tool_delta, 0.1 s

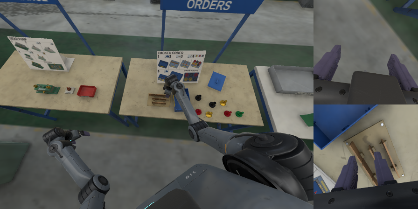R 97 804 404, 0 100 -1, -38 -1 -93, 34. L -547 790 48, 0 100 0, 86 0 51, 94. Base. Camera 925, 0 93 36, 100 0 0

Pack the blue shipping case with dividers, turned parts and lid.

R456494511501500479500 L500500500500500500500 B500500500
